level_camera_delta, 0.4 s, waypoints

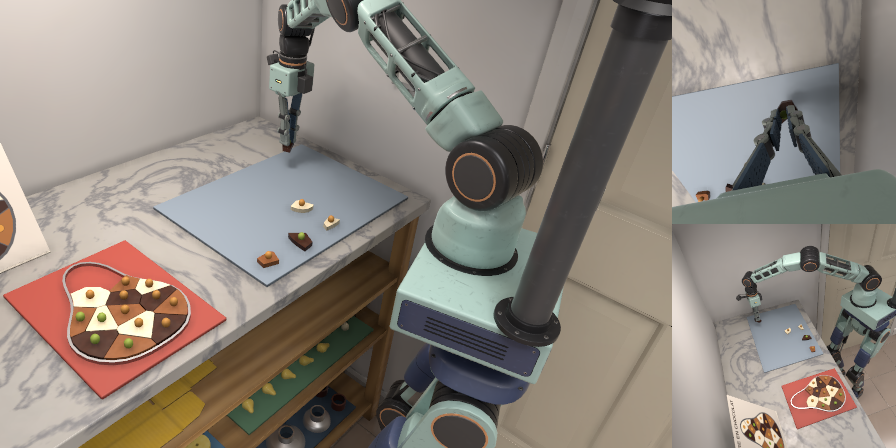R -59 625 1284, -1 100 1, 59 0 81, 12. Base. Camera 719, 5 56 82, 100 -10 0

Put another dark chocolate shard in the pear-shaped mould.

R427490370499504499488 B500500500
